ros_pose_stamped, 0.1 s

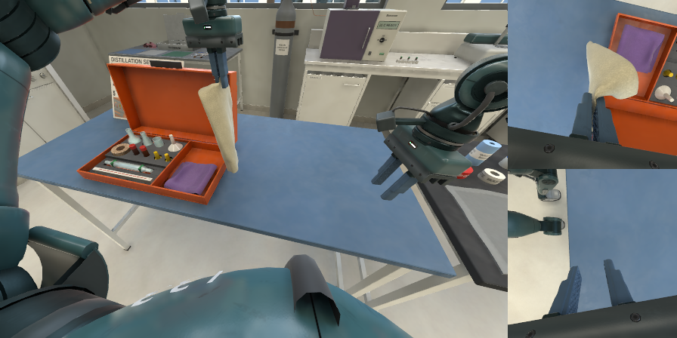R 405 -189 178, -3 14 -99, 97 23 0, 31. L 531 207 317, 0 -5 -100, 2 100 -5, 4. Base. Head 14 44. Camera 109 20 459, 70 17 -69, 24 -97 0
right_pose: {position: {x: 0.4047, y: -0.1886, z: 0.1782}, orientation: {x: -0.618, y: -0.783, z: -0.045, w: 0.054}}
right_gripper: {position: 0.0310}
left_pose: {position: {x: 0.5311, y: 0.2065, z: 0.3170}, orientation: {x: -0.010, y: -1.000, z: 0.024, w: 0.000}}
left_gripper: {position: 0.0040}
base: {forward: 0.0000, left: 0.0000, turn_left: 0.000}
head: {pan: 0.245, tilt: 0.768}

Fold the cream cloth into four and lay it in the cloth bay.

right_pose: {position: {x: 0.4045, y: -0.1887, z: 0.1779}, orientation: {x: -0.618, y: -0.783, z: -0.045, w: 0.054}}
left_pose: {position: {x: 0.5325, y: 0.2337, z: 0.3175}, orientation: {x: -0.009, y: -1.000, z: 0.023, w: 0.001}}
left_gripper: {position: 0.0059}
base: {forward: 0.0001, left: 0.0000, turn_left: 0.000}
head: {pan: 0.244, tilt: 0.768}
